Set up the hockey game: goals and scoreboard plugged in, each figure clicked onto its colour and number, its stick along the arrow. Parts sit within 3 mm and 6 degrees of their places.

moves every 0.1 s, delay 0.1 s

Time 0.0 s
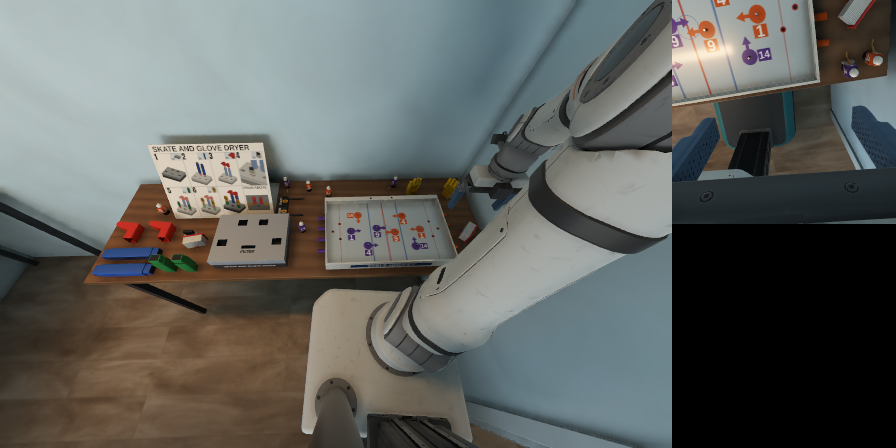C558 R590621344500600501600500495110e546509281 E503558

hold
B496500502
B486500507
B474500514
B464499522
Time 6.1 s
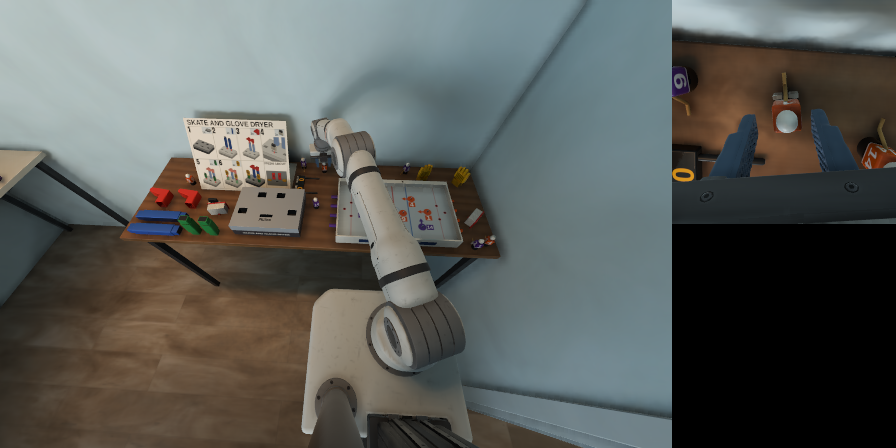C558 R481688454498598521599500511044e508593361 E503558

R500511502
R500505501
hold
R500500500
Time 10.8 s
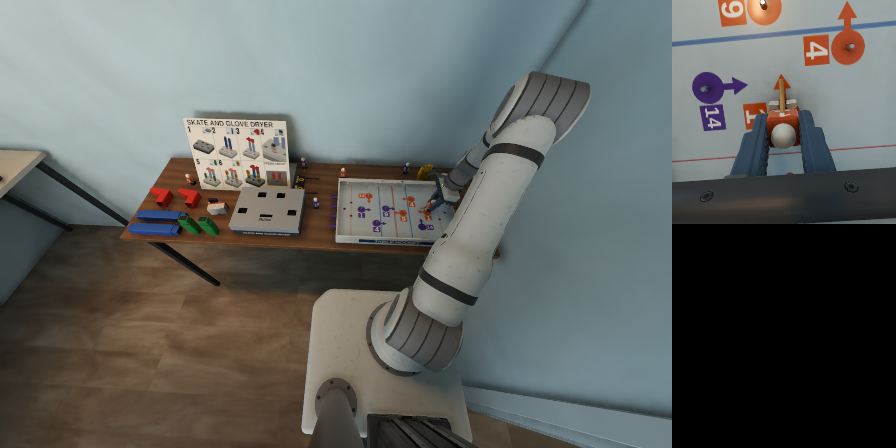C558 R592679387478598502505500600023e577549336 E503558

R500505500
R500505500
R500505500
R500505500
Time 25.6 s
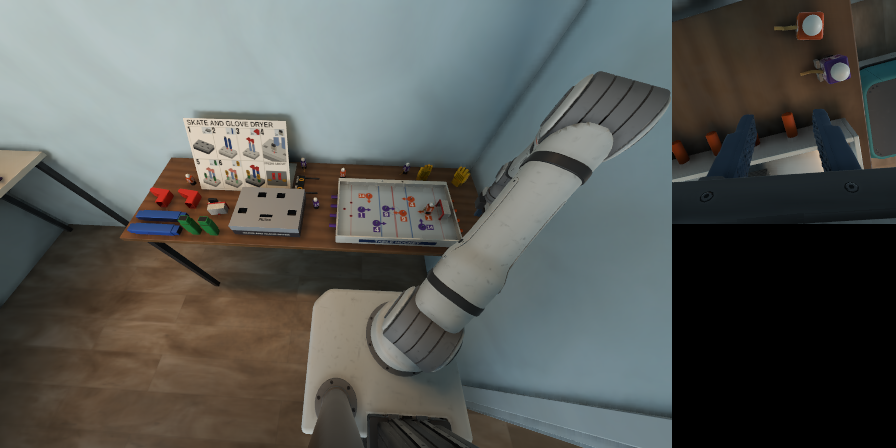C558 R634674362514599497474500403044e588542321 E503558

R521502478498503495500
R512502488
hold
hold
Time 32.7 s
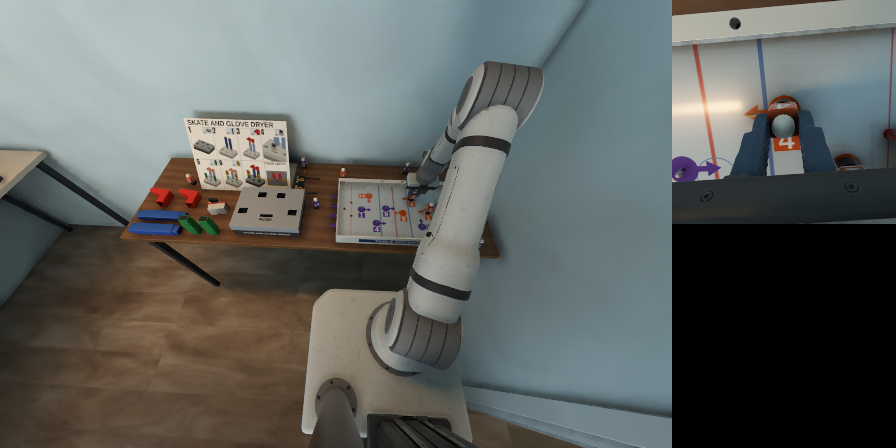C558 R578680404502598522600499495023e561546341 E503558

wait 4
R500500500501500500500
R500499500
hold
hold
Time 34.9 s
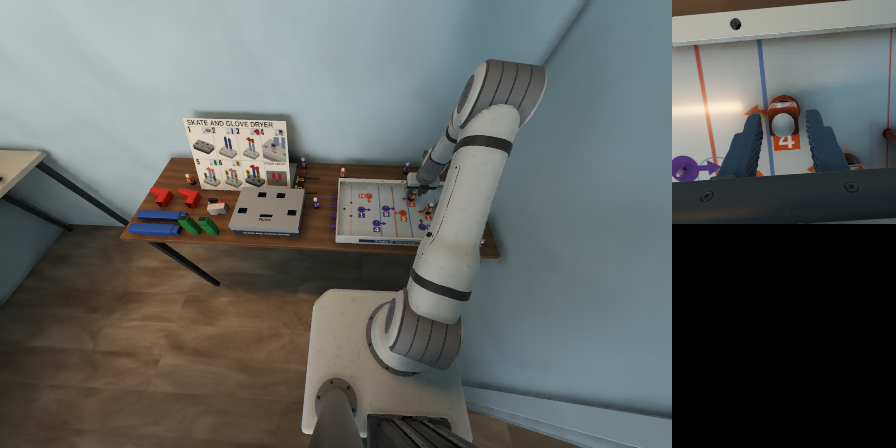C558 R578679404502597523600499495036e561544340 E503558

R500480496500501500500
R499483501500502500500
R499491511501504500500
R499498523502510500500
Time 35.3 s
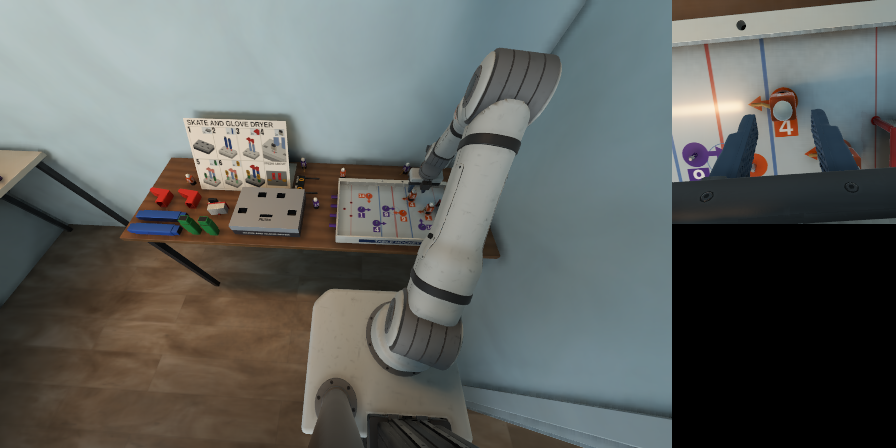C558 R578671404502597523600499493044e560541337 E503558

R499500531503518500500
R498499536504525499500
R498499540505529497500
R499499543506531497500
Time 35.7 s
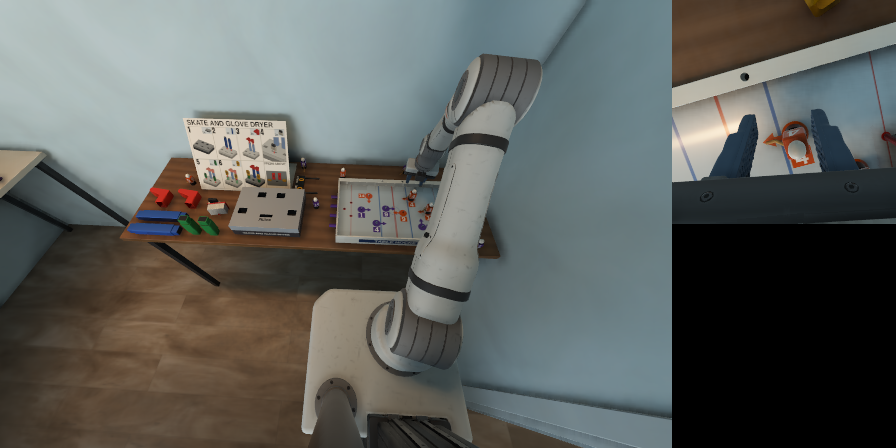C558 R577671417510596526594500466044e556546343 E503558

R500500543506532496500
R500500541506532496500
R499500539506531496500
R499503537504526496500
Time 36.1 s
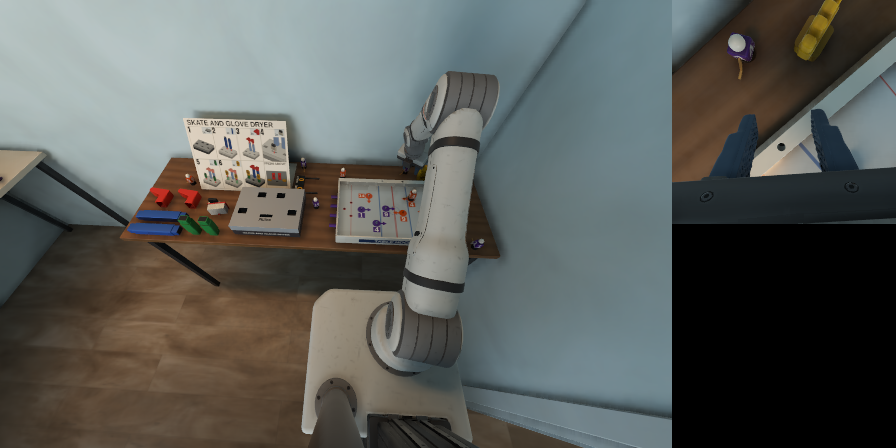C558 R577671435526593525570499428044e550557352 E503558

R499507536503518497500
R498510529502511498500
R499511518
R500509508
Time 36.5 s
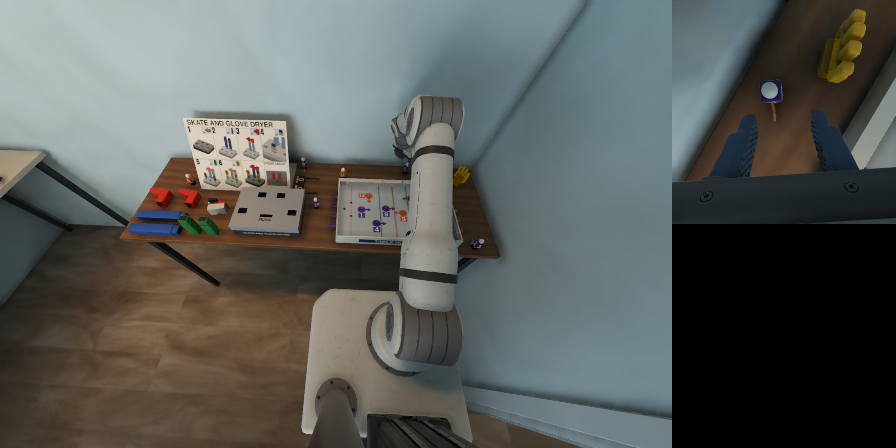C558 R576675448535591520551500414044e547571359 E503558

hold
R500501500
hold
hold
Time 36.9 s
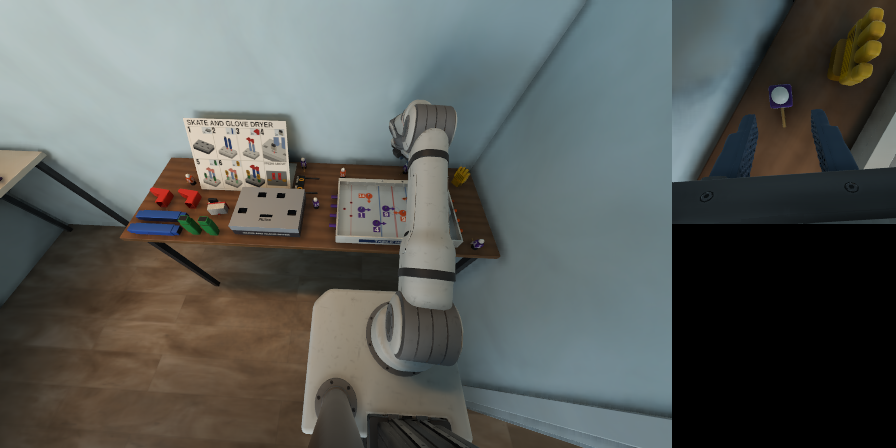C558 R576676449535591521551500414044e547573359 E503558

R501505502
R503512505
R506521507
R509526508500499500500
R509524507
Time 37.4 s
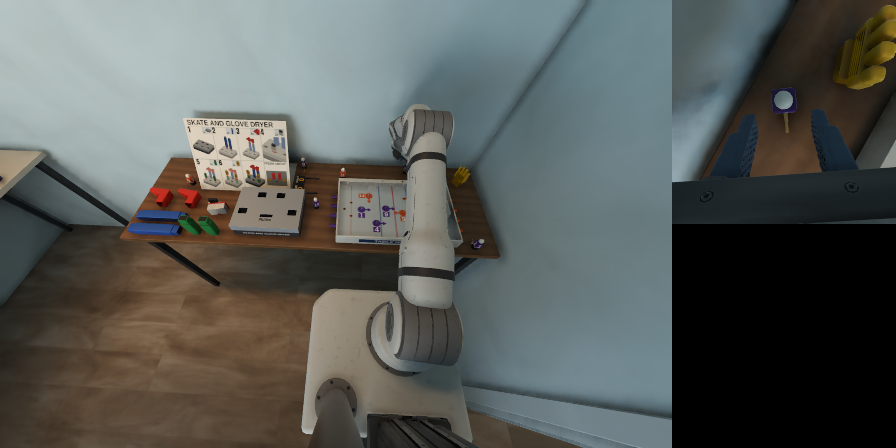C558 R577683452535591521551500414044e549581362 E503558

R508519505500500500490
R506514503
R504511502
hold
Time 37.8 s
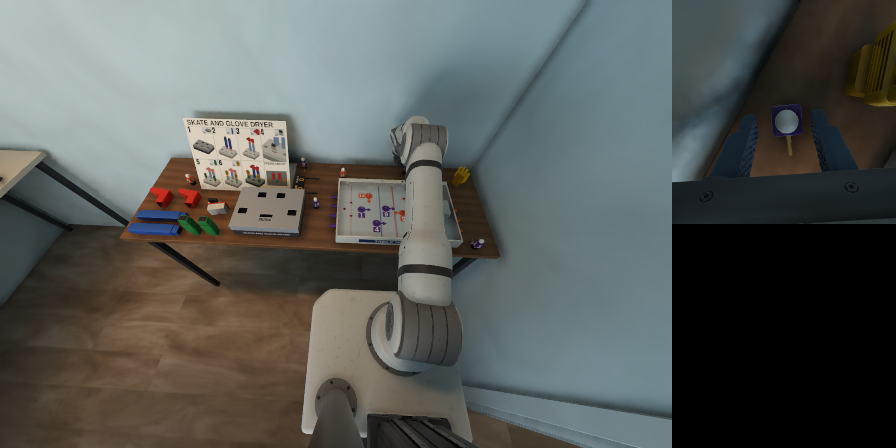C558 R581691454535591520551500414036e550588363 E503558

hold
R500499500
R500500500500500500466
hold
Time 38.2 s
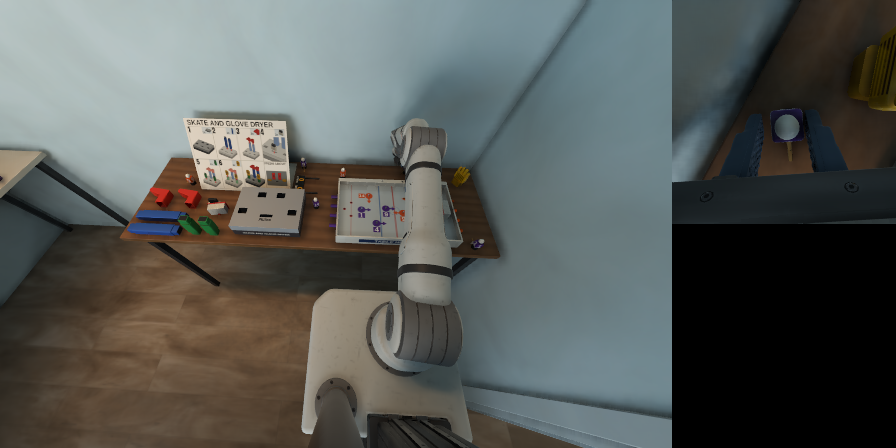C558 R581691454535591521551500414029e551589364 E503558

hold
hold
hold
hold
R500491499
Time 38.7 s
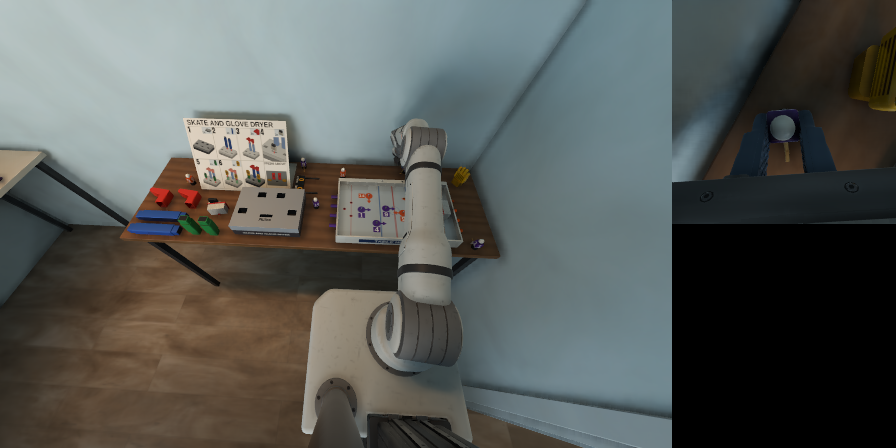C558 R581691454535591521551500414023e550589364 E503558

R500480499
R498466500500499500500
R495458500500498500500
R488461499500496500500
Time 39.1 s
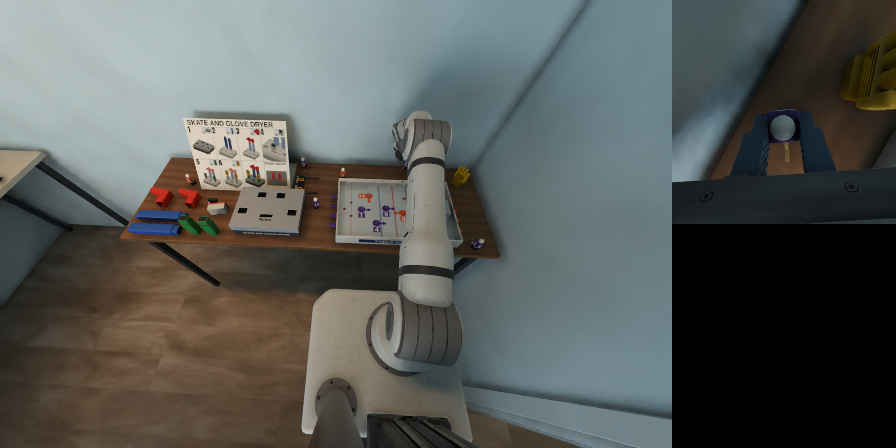C558 R580679454535591521553500415023e550579361 E503558

R480471497500493500500
R470485496500487500500
R461494495500481500500
R454499493500474500500
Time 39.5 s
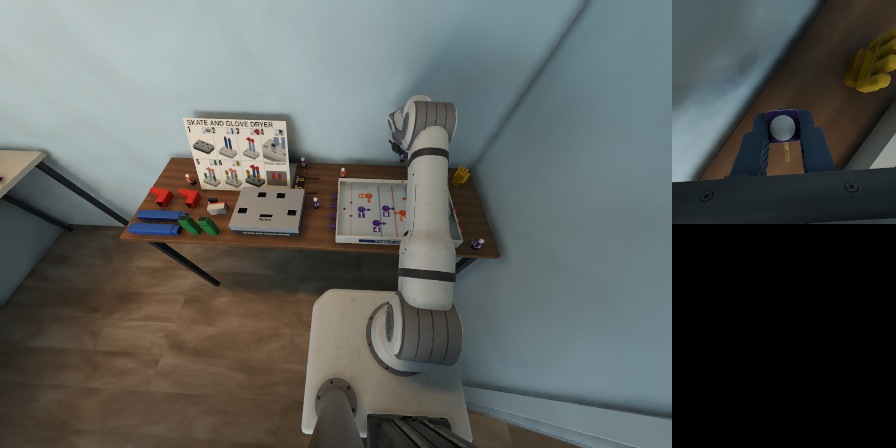C558 R568672452531591527567500426023e544568358 E503558

R451500491500468500500
R451500488500465501500
R452500485499464501500
R455500481499465500500
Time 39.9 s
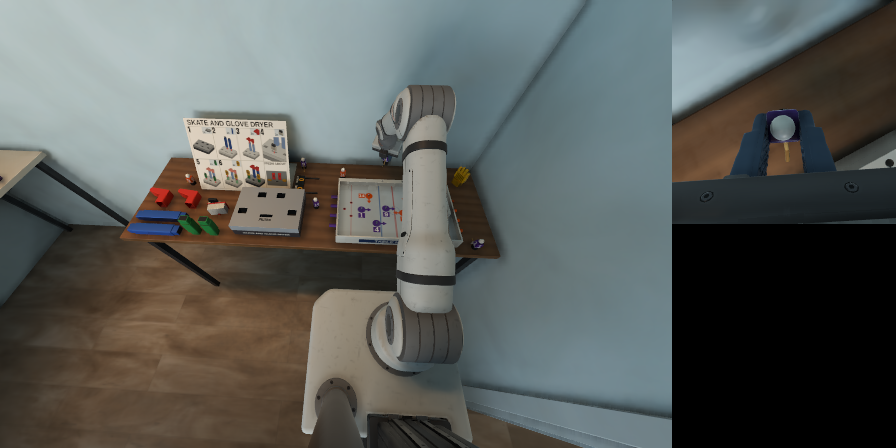C558 R548672448514591538594500466023e539558353 E503558

R458500478500466500500
R463500475500468501500
R469500474500471501500
R474500474500473501500
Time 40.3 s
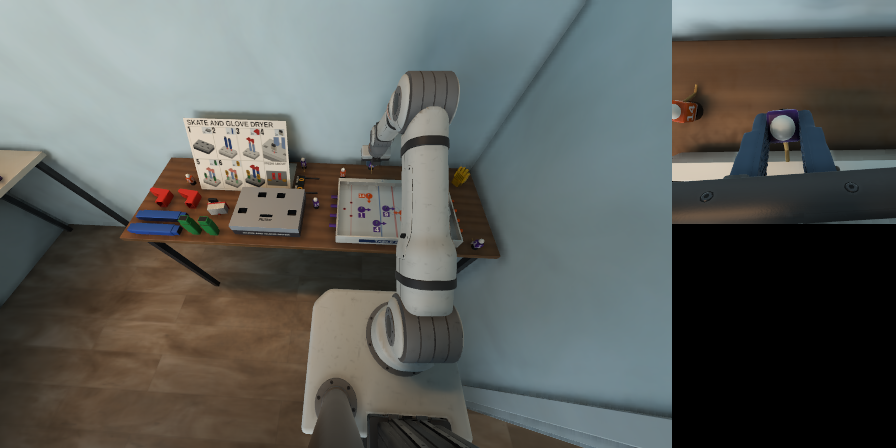C558 R532672437496591541599500511023e536551349 E503558

R479499472500474500500
R483499470500474500500
R486499467500473501500
R489500461500470501500
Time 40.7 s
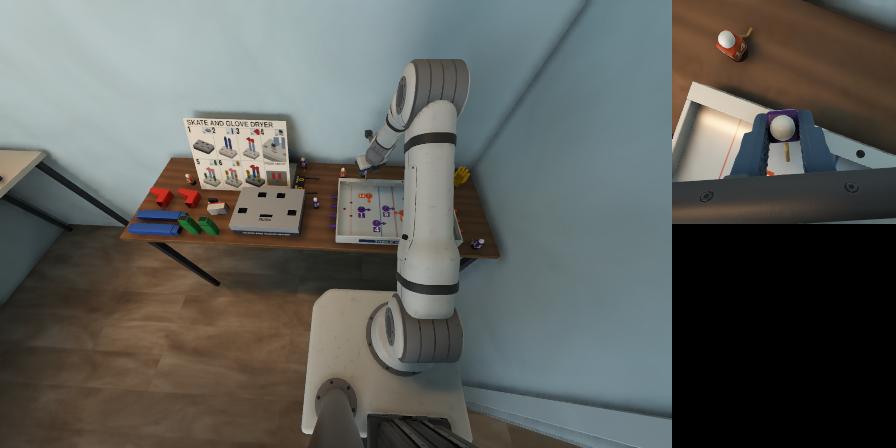C558 R525672425481591537589499546023e537546345 E503558

R493500455500467500500
R499499451500464500500
R504499450500463500500
R509500451500464500500
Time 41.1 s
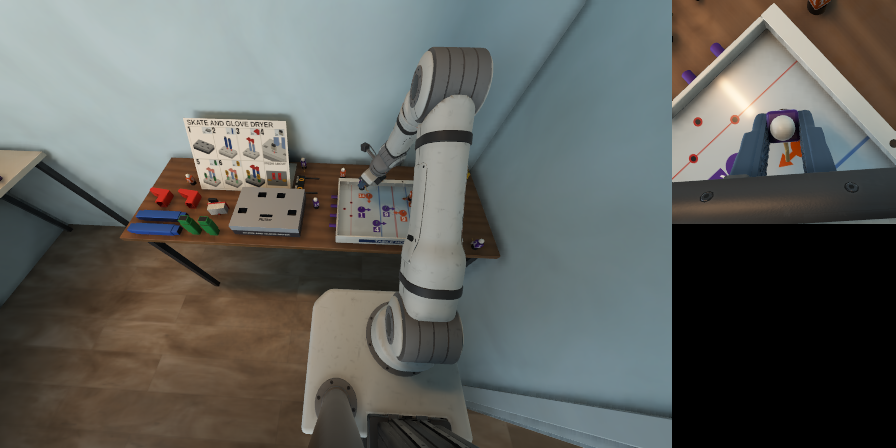C558 R524671405466591524556499583023e541540340 E503558

R513501449500465500500
R519500446499467500500
R523501446499473500500
R522505454500482500500
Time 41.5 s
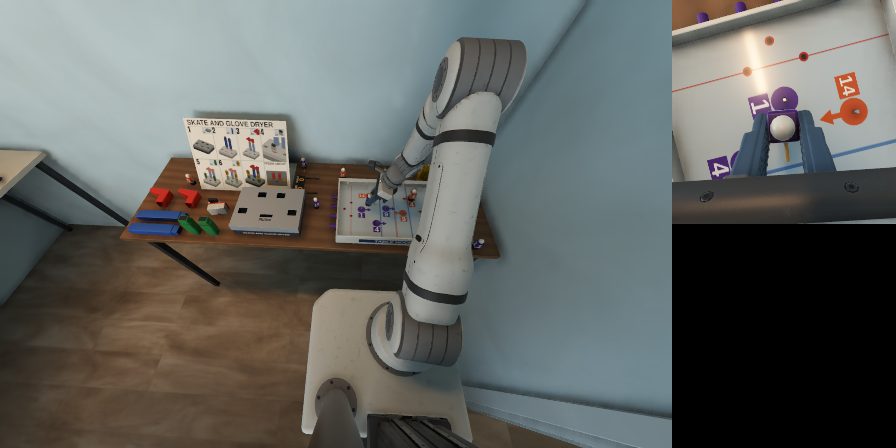C558 R531672383459591506514499599023e548537336 E503558

R516510467500491500500
R509515482
R504515493
R502509499
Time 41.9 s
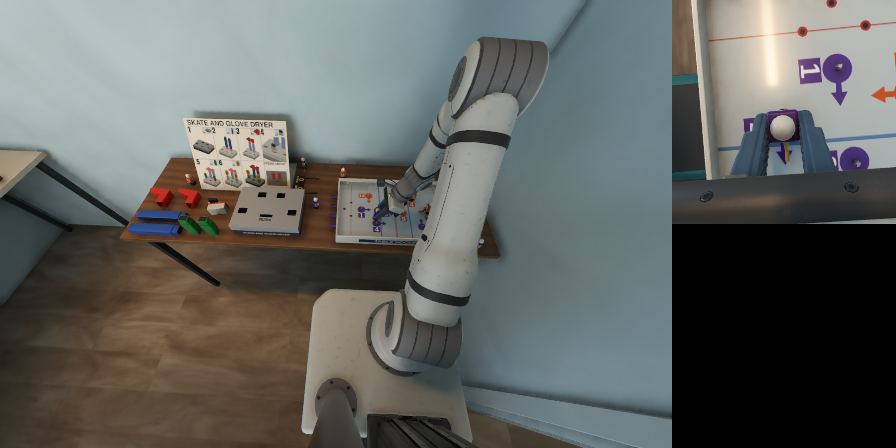C558 R536677374458591503506499600023e553538336 E503558

hold
hold
hold
R500500500
R502501499500499500500
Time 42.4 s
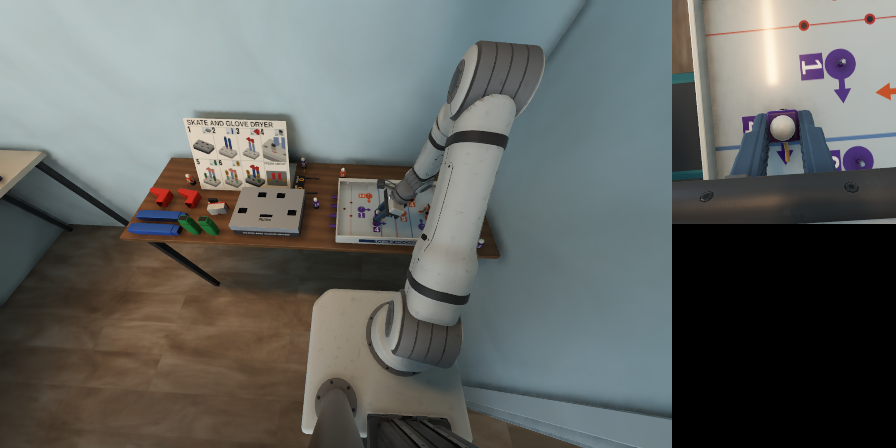C558 R536678374459591503506499600023e553539337 E503558

R503502497
R503502497
R503502498
R502504499500500499500
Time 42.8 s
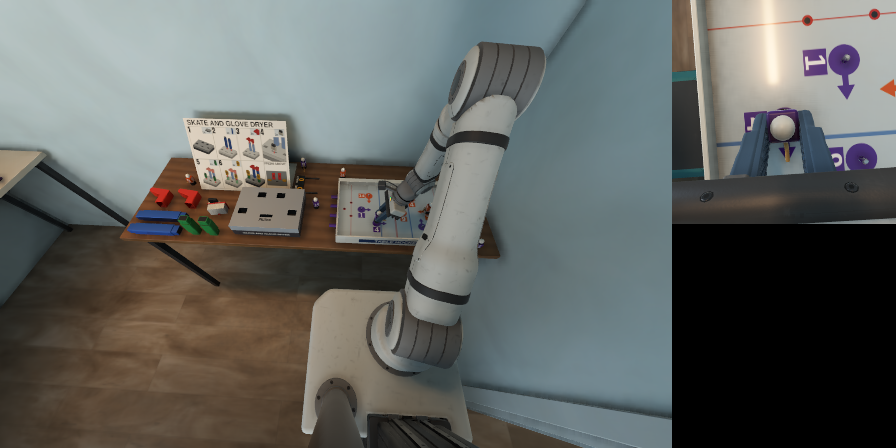C558 R537678373458591503505499600023e554539337 E503558

R501505499
R500506500
R500505500
R500506500
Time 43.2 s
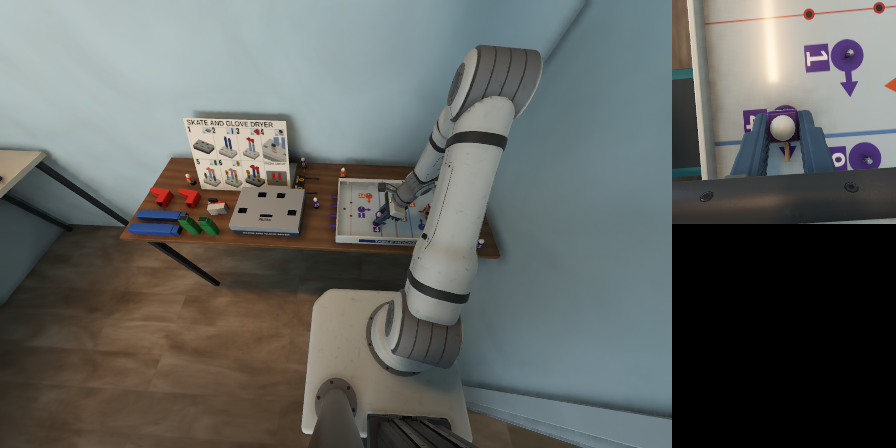C558 R537681373459591503505499600023e554541338 E503558

R500506500
R500506500
R500505500
R500505499
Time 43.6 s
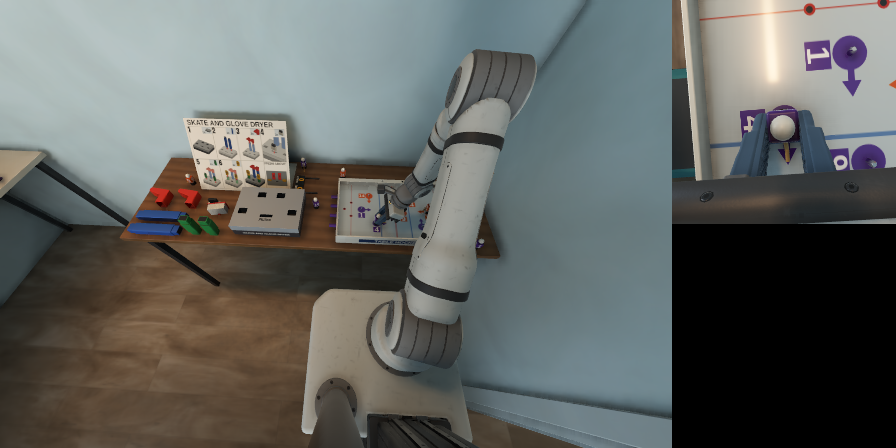C558 R537683373459591503505499600023e554542340 E503558

R500507500
R500509500
R500500500
hold
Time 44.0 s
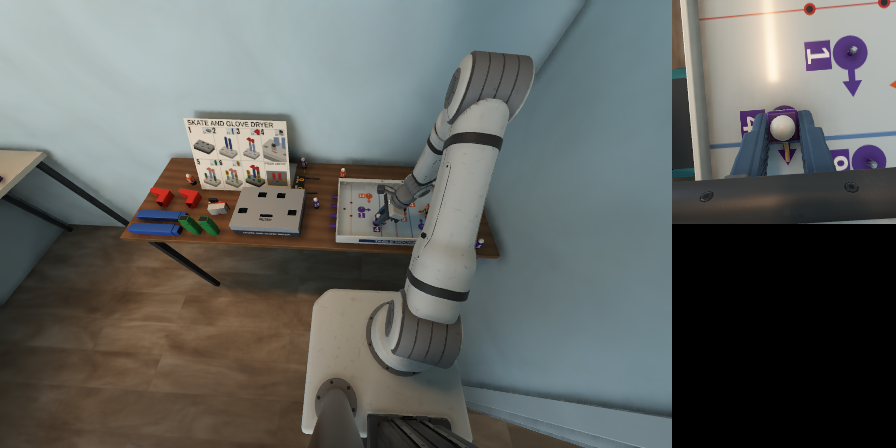C558 R537683373459591502505500600023e555542340 E503558

hold
hold
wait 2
R500499499
hold
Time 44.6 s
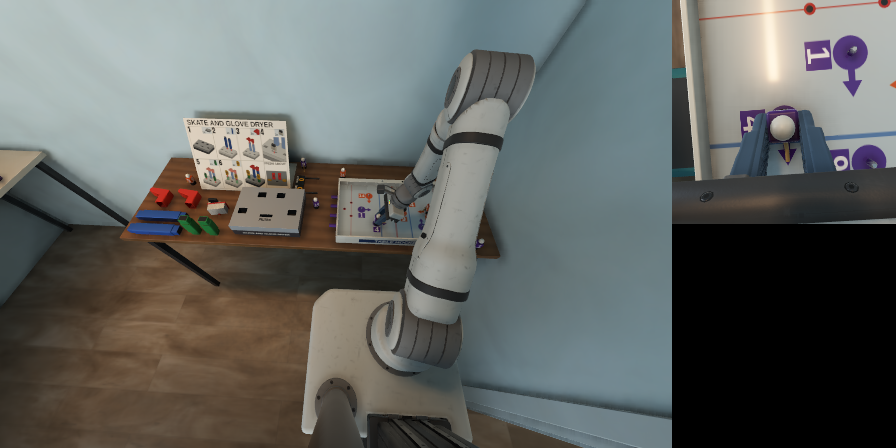C558 R537683373460591502505500600023e554542340 E503558

hold
R500498499500500501513
hold
hold
hold
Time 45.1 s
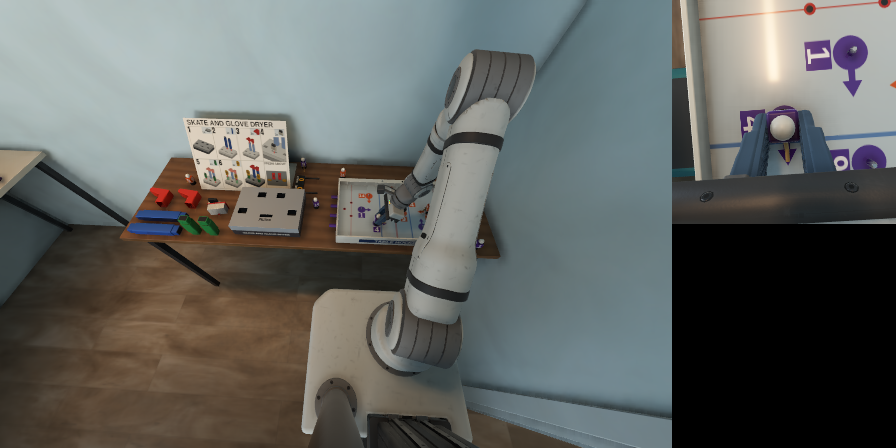C558 R537683373459591502505500600028e554542339 E503558

hold
R500500501
R502496500
R506489499
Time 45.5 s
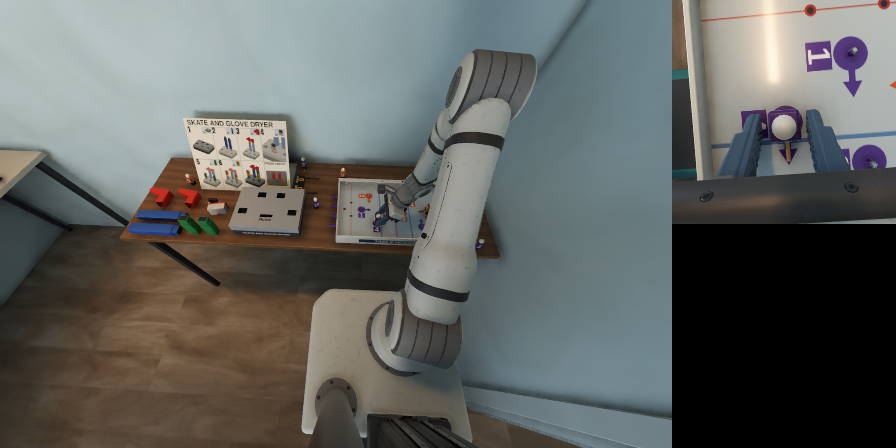C558 R537682373459591502505500600036e555542339 E503558

R507479500
R507469501
R502469506500501499500
R496479514500502499500
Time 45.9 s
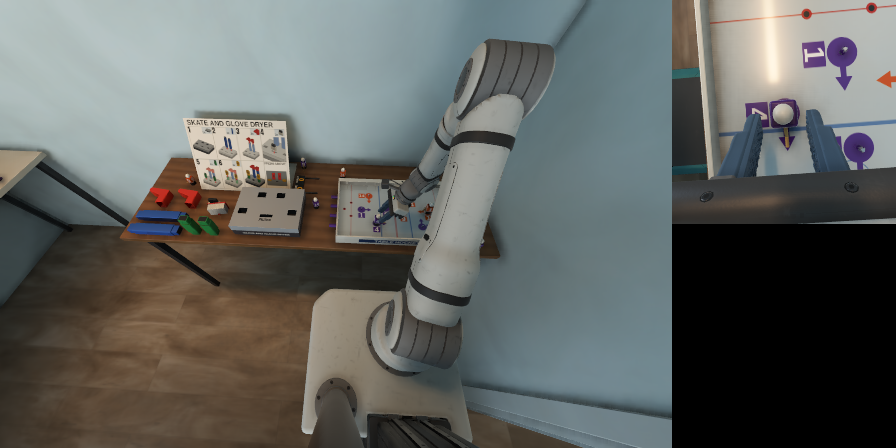C558 R540671374459591503506499600036e554534332 E503558

R488490527500506498500
R482497540499512496500
R474500547498519493500
R466501550497526491500
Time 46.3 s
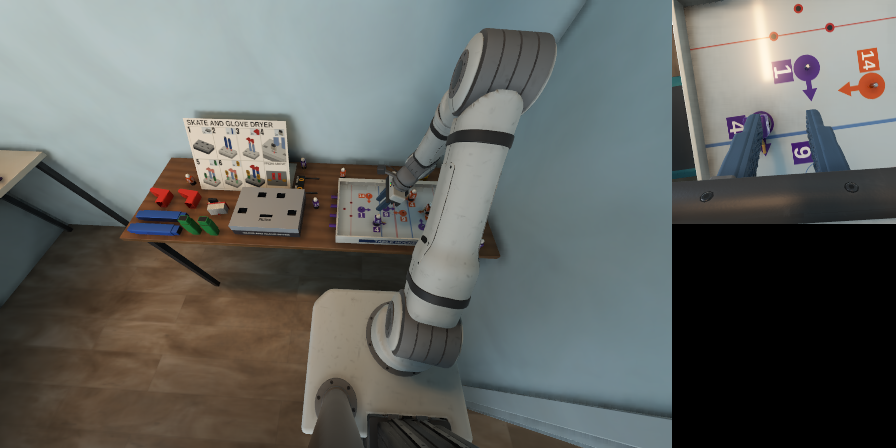C558 R534669386464593507518500598036e546535335 E503558

R461501546497528490500
R457501538496528491500
R455500529495527491500
R451500519494528492500
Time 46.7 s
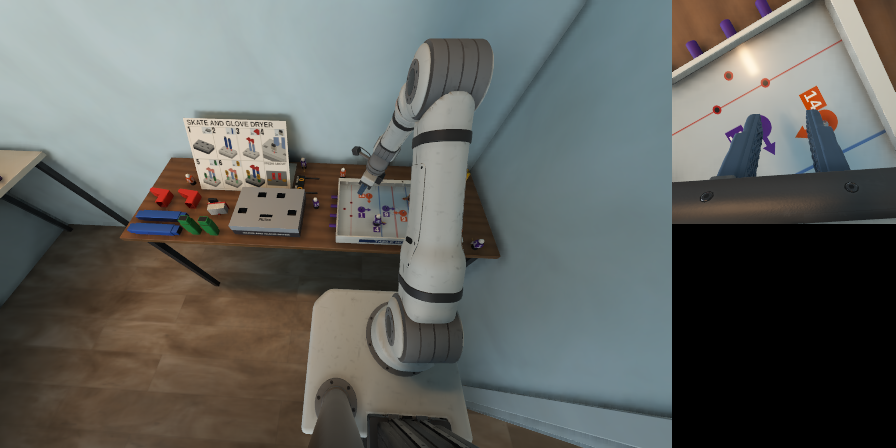C558 R517669404481597512554500584036e531540340 E503558

R447500511494528493500
R443500501493529493500
R441500494492529494500
R444500487493525495500
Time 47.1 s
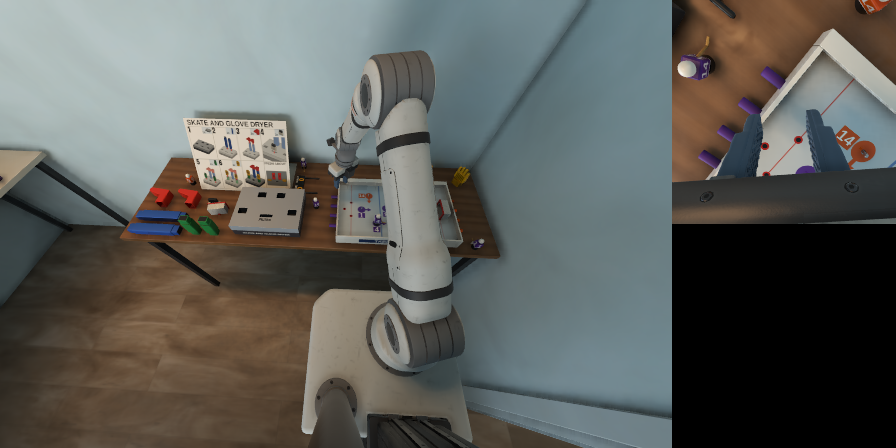C558 R494669407495600507582500557036e513545341 E503558

R451501484495519497500
R463504486497511499500
R475508490498505500500
R487514494
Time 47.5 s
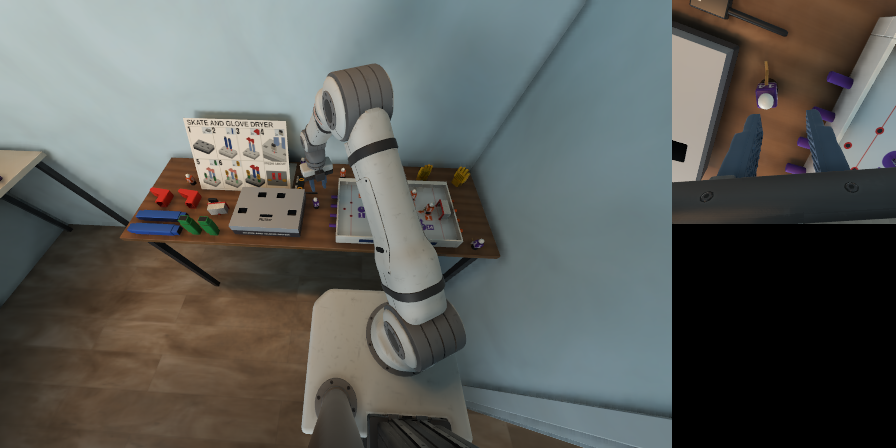C558 R476670402500600501593499536036e503548340 E503558

R495515497
R499510499
hold
R500500500
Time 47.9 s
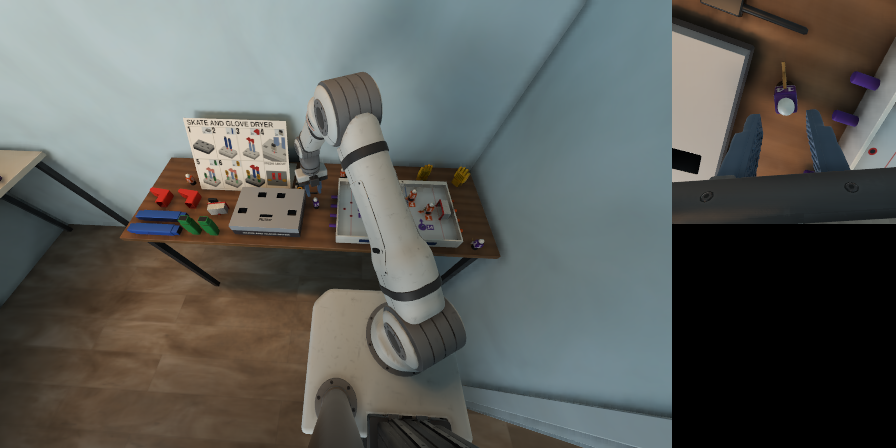C558 R473675400500600500593500536036e502551341 E503558

R500499500500501500500
hold
hold
R500506499500500500508
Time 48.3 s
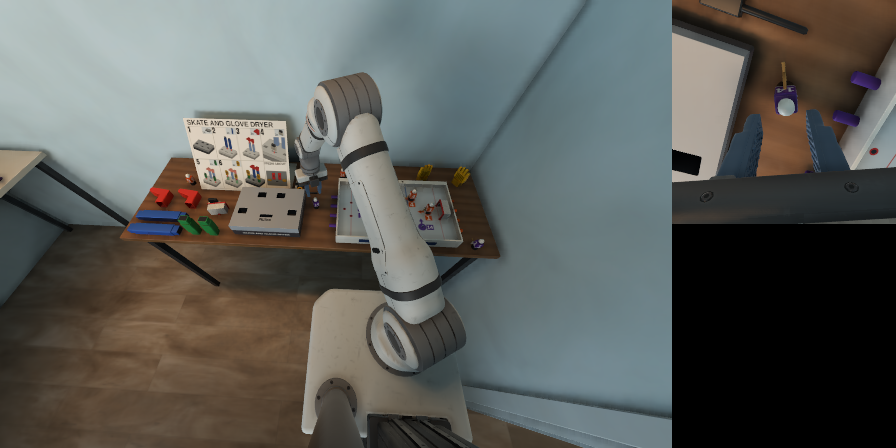C558 R473675400500600500594500535036e502551341 E503558

R501514498
R501523497500501500500
R500527498
R500527498500501500500
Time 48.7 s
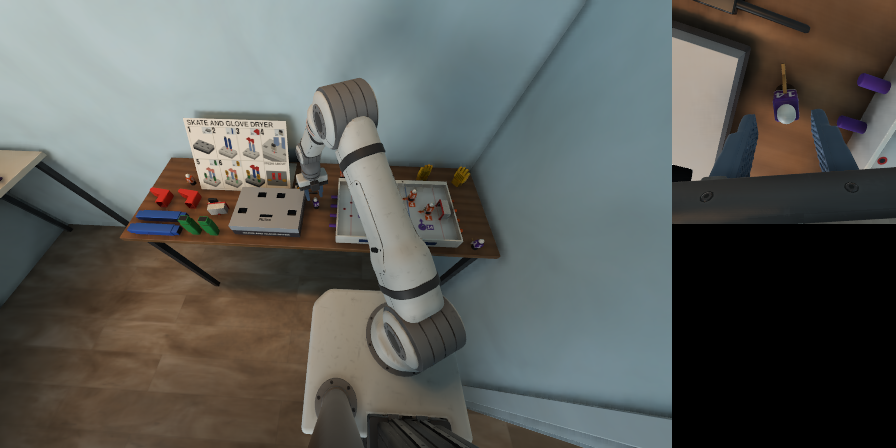C558 R473684399500600500594500534044e500555344 E503558

R500522500500501500490
R500516500
R500511500
R500505500
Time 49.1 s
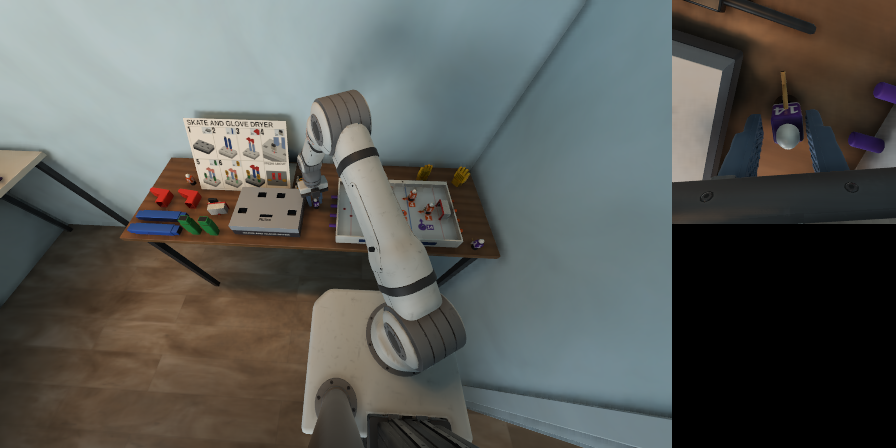C558 R473691399500600500594500533034e499560347 E503558

hold
hold
R500500499500500500466
hold
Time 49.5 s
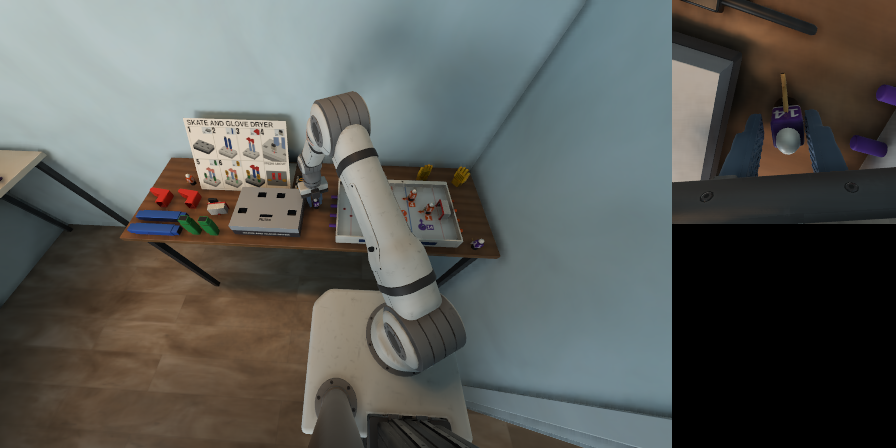C558 R473692399500600500594500533025e499561347 E503558

R500500500
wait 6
R501501500
hold
hold
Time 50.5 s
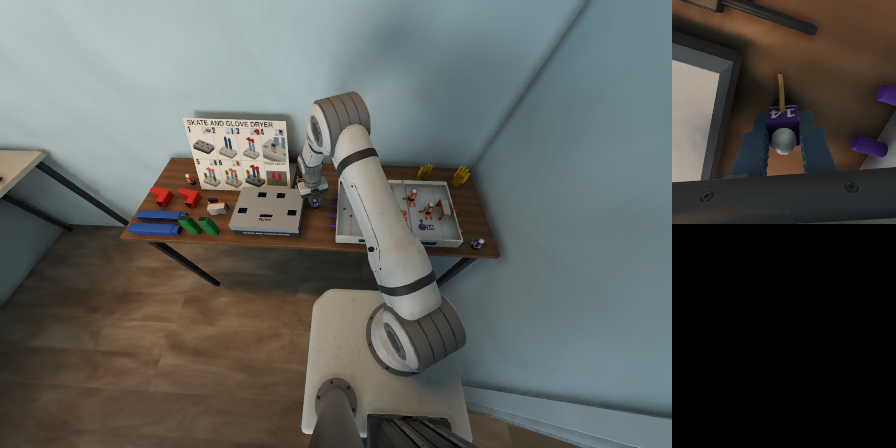C558 R473692400500600500594500533023e499561347 E503558

hold
R500492500
R500482500
R502467500
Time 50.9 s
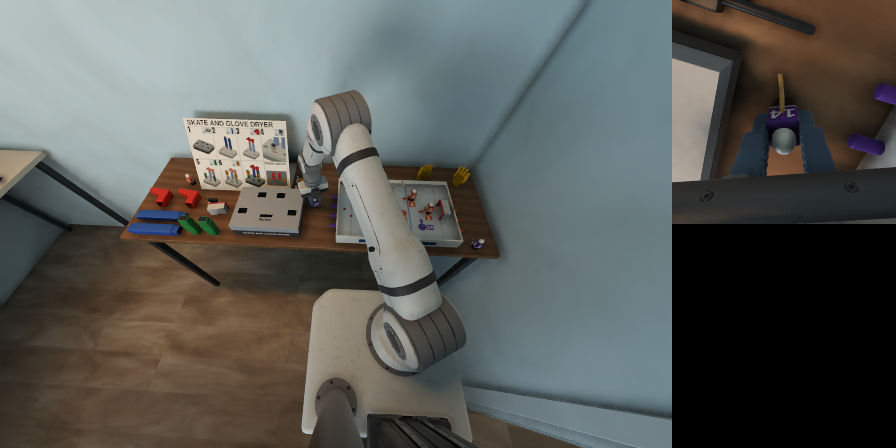C558 R474687399500600500594500533023e500558346 E503558

R505459499
R511461500
R518471500500501500500
R529484500500502500500
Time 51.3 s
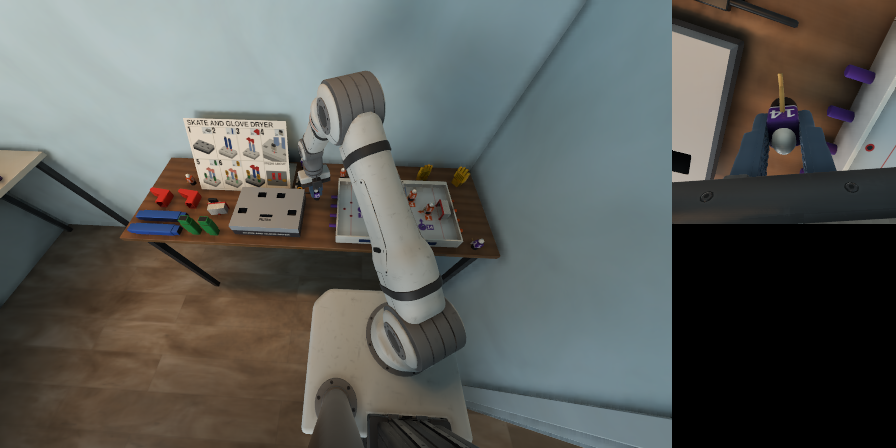C558 R478673400500600500594500533023e505548341 E503558

R539494499500503500500
R551500497500505500500
R560500495500506500500
R564500493500507500500
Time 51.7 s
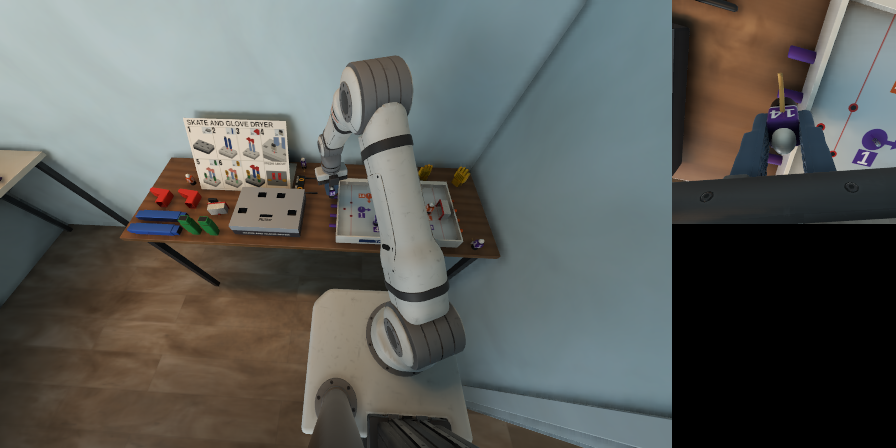C558 R498672398500600500596500527023e516543340 E503558

R564499491500508499500
R564500488500508499500
R564500486500508499500
R563500483499507500500
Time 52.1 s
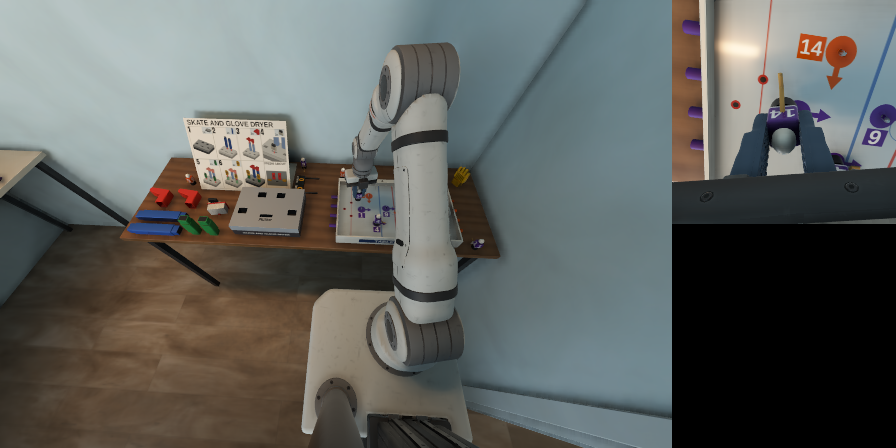C558 R525672394500600500599500515023e531539339 E503558

R562499481500507500500
R561499478500508499500
R561499476500508499500
R560500474500507499500
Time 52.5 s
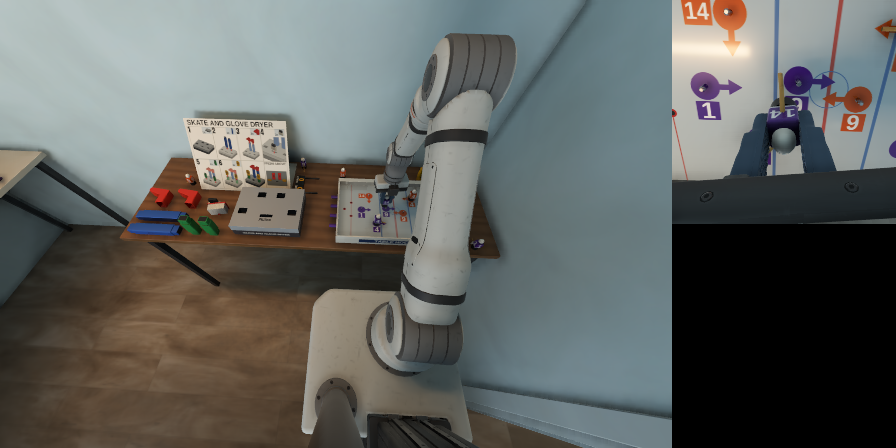C558 R551672385500600500600500504023e546535335 E503558

R559500472500507499500
R556500471499506500500
R552500471499505500500
R542504475500503499500
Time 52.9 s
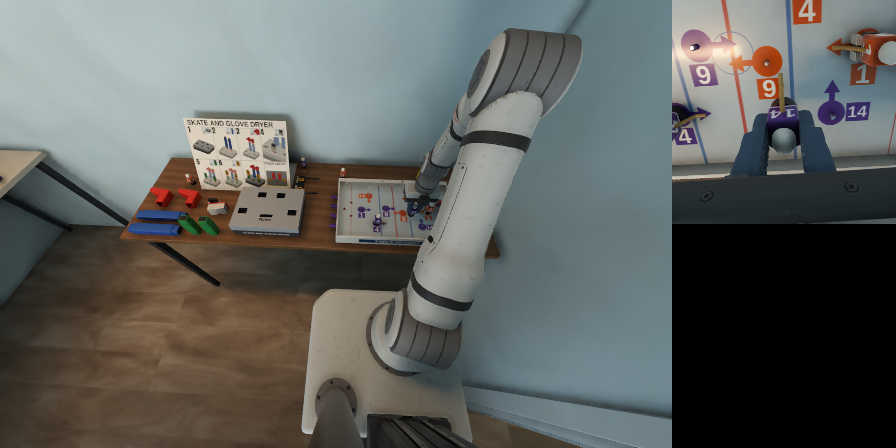C558 R575672373500600500600500496023e560533329 E503558

R531509480
R517514488
R508515495
R502510499
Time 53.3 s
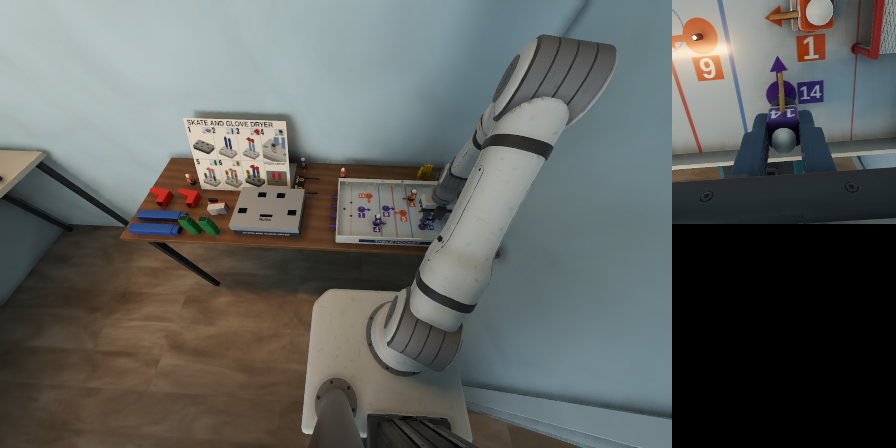C558 R584677368501600500600499495023e566536329 E503558

R500503500
hold
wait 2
R499500501
R498501502500500501500
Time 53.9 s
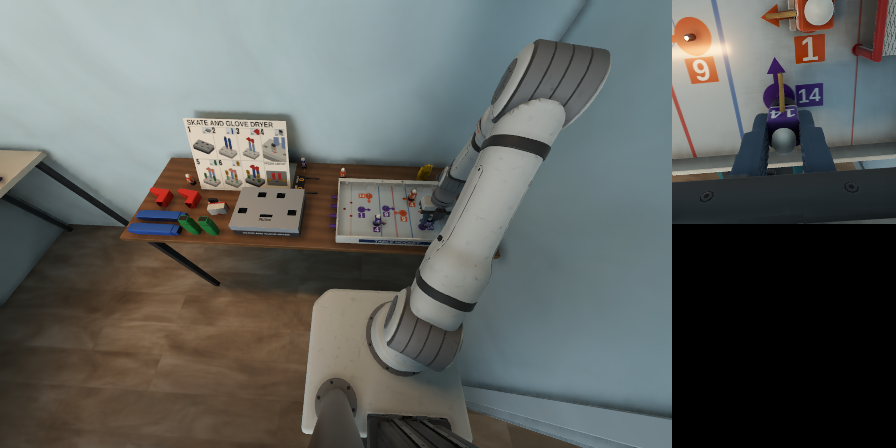C558 R584678368501600500600499495023e566536330 E503558

R497501503
R498501502
R499503501
R499505500
